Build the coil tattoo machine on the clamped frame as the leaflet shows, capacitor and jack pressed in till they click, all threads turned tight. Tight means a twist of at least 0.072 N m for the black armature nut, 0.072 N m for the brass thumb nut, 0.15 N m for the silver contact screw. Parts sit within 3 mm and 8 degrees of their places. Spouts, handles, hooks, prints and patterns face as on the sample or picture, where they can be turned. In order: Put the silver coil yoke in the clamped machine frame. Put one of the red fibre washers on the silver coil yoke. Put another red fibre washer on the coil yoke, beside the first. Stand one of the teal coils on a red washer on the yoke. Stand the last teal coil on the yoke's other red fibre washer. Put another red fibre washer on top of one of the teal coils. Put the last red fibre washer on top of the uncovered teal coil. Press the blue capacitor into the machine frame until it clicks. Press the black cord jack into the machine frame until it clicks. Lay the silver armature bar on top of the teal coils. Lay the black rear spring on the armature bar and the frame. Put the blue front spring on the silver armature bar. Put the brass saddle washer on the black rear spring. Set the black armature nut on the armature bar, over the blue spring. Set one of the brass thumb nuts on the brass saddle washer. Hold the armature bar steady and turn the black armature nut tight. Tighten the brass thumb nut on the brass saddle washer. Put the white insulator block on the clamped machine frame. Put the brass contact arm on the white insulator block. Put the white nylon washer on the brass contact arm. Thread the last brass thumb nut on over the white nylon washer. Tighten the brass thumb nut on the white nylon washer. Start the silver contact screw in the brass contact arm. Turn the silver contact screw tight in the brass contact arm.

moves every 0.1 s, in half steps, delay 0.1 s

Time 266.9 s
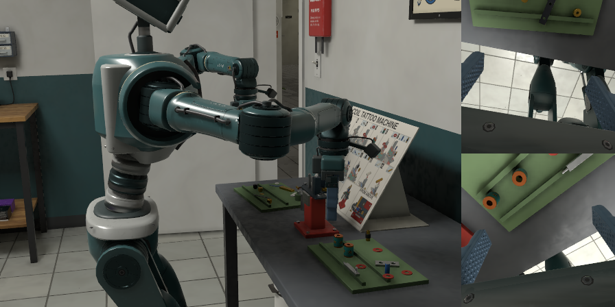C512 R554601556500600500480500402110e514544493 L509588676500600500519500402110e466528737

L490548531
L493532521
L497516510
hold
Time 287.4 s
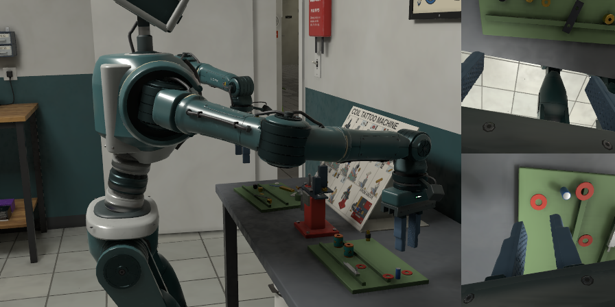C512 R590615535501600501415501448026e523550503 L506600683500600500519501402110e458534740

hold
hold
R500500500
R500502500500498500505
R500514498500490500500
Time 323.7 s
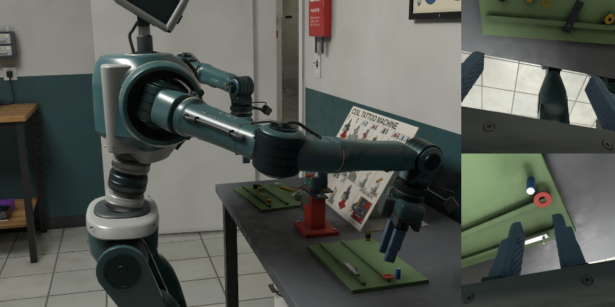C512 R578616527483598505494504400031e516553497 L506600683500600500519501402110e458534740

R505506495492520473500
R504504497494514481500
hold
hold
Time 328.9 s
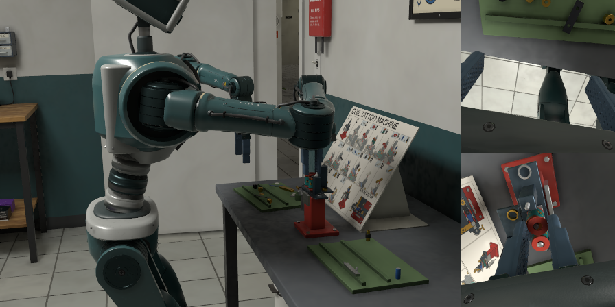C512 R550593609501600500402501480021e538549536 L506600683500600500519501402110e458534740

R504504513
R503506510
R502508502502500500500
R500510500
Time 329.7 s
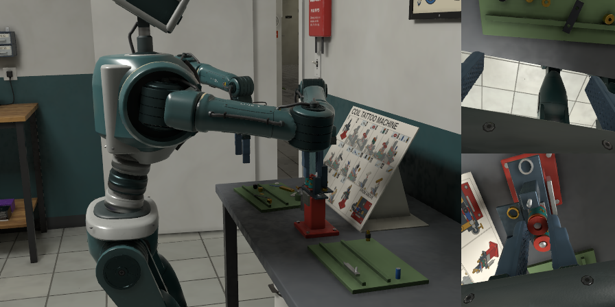C512 R551595611501600501402501480021e538550537 L506600683500600500519501402110e458534740

hold
R500502500500500502510
R500502500500500502505
hold
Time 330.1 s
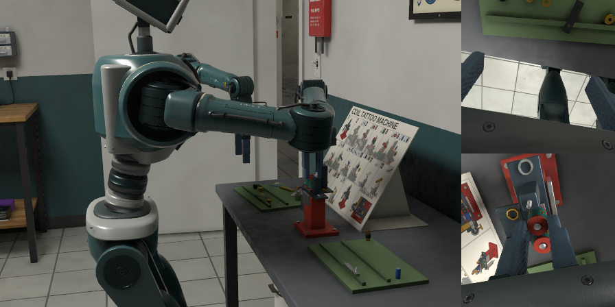C512 R550596611500600501402500480026e538551537 L506600683500600500519501402110e458534740

hold
hold
hold
R500496500
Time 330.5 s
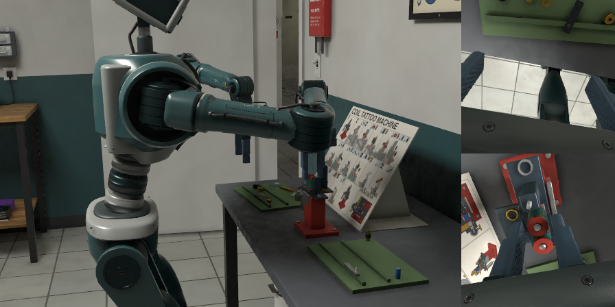C512 R550596611500600501402500480026e538551537 L506600683500600500519501402110e458534740

R500476500
R503456492
R517456460
R532470424
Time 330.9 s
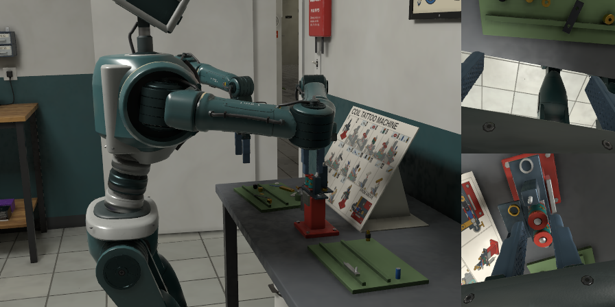C512 R551590609500600501402500480026e538547535 L506600683500600500519500402110e458534740

R542488399498500500500
R543504393498498500500
R542518395
R542528397
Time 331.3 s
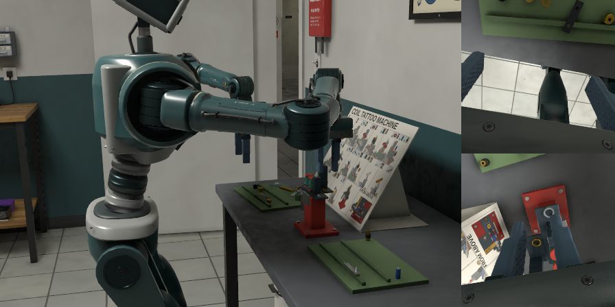C512 R559588589500600500402500479026e532547517 L506600683500600500519500402110e458534740

R542536399
R540542398500498500500
R540546400
R540548400
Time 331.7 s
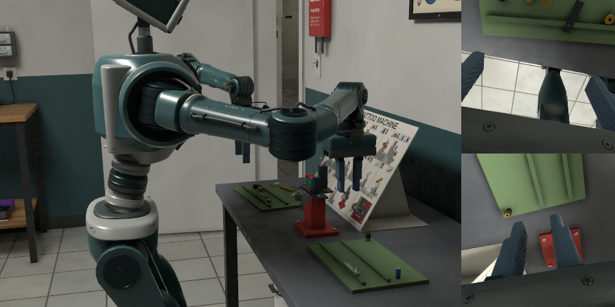C512 R567595570500600501402500479026e526549507 L506600683500600500519500402110e458534740

R541548403
R541548403500498498500
R539548404
R537546406
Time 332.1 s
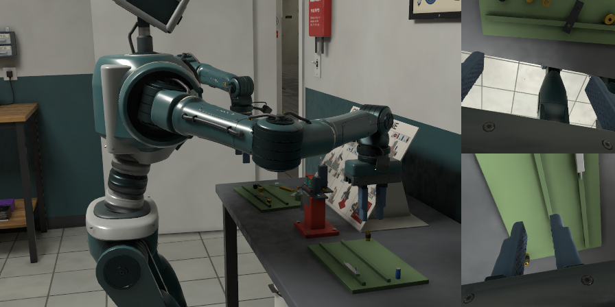C512 R576605548501600501403501478026e519551499 L506600683500600500519500402110e458534740

R533540418
R527536433
R517532460500498500500
R509528481
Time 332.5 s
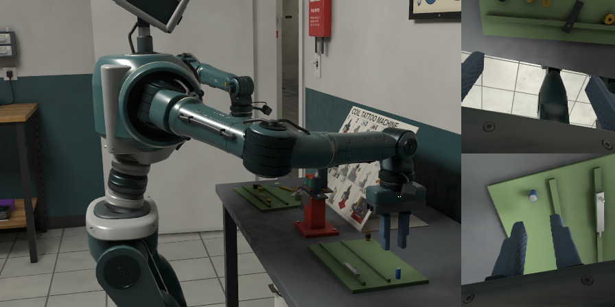C512 R583614531501600501403501477026e516552496 L506600683500600500519501402110e458534740

R503518494
hold
hold
hold
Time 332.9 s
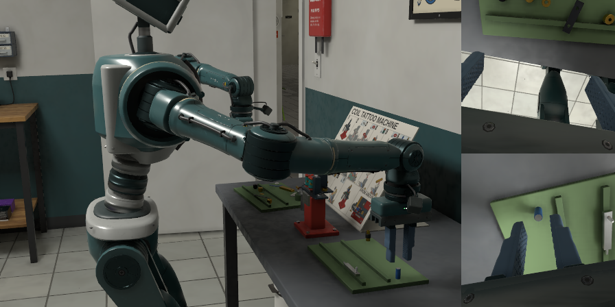C512 R584618528501600501403501476026e516554497 L506600683500600500519501402110e458534740

R500518500500502502493
R500536500
R500542502
R500532500e503504504
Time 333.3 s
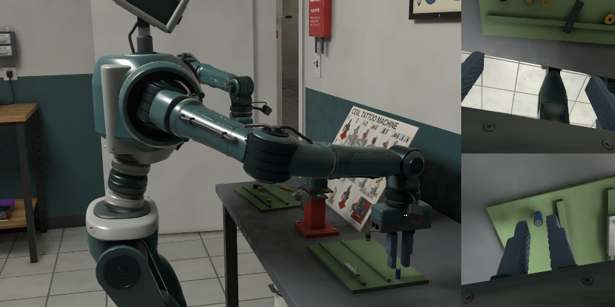C512 R584622528500600501403500477019e516555497 L506600683500600500519501402110e458534740

R500516500
hold
hold
hold
R500500500500500500481
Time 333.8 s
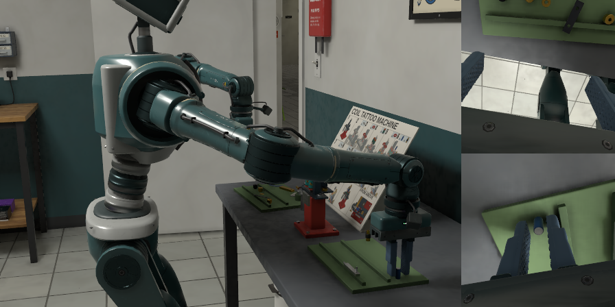C512 R584626528501600501403501477019e517556498 L506600683500600500519501402110e458534740

hold
hold
hold
hold
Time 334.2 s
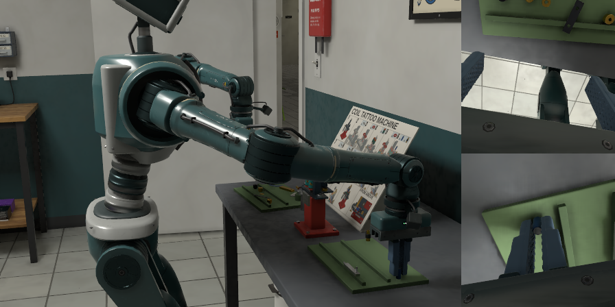C512 R584625528501600501403501477009e517556498 L506600683500600500519501402110e458534740

hold
R497478506
R493458519
R485454554
R474462587
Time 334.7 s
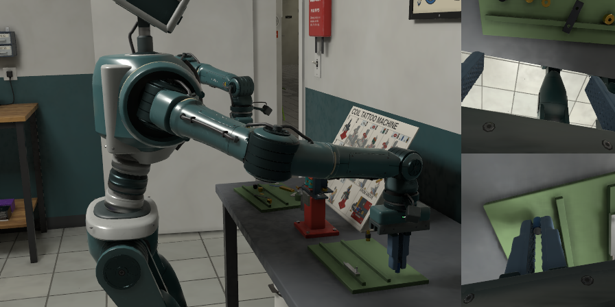C512 R583621530501600501403501477008e516554498 L506600683500600500519501402110e458534740

R469464607498502500500
R467464611
R467466609
R467466609
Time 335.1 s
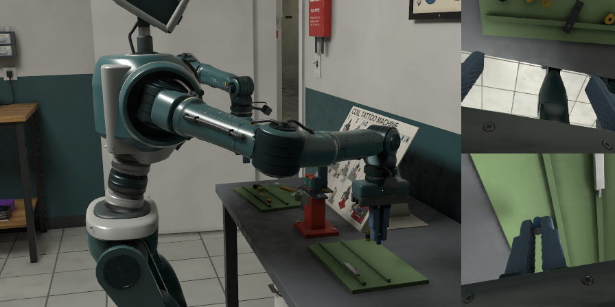C512 R577613551501600500402501478008e521553502 L506600683500600500519501402110e458534740

R467466611
R467466609500502500500
R467466611
R467464611
